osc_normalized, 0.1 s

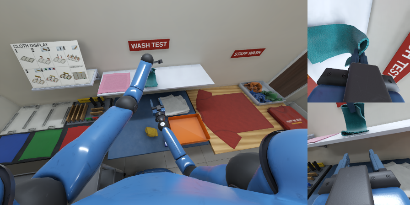R 626 -76 1112, 99 13 4, 13 -99 0, 62. L 844 -45 1273, 70 -6 -71, 71 -7 70, 7. Base. Head -6 52. Camera 105 -8 1761, 61 -7 -79, -11 -99 0

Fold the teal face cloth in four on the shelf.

[0.000, 0.000, 0.000, 0.000, 0.000, 0.000, -0.32, -0.008, -0.005, -0.015, 0.000, 0.000, 0.000, 0.99, 0.000, 0.000, 0.000, 0.000, 0.000]
